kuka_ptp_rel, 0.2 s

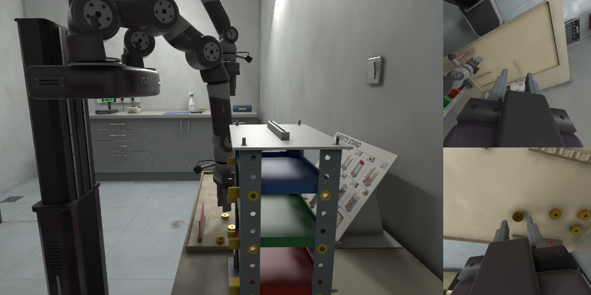R joints -33 81 30 62 4 8 8, 364 9 54, -1 0 -100, 35 -94 -1, 39. L joints 19 21 15 114 0 30 126, 386 303 419, 0 0 -100, 57 82 0, 39. Torso joints 981. Base. Camera 368 -927 444, -1 98 -20, 100 1 -1

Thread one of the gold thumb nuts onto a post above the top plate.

R: PTP_REL {A1 0.21, A2 4.93, A3 -1.75, A4 -4.19, A5 -0.55, A6 0.99, A7 0.35}
L: PTP_REL {A1 0.05, A2 -0.07, A3 0.02, A4 0.08, A5 0.02, A6 -0.05, A7 -0.07}
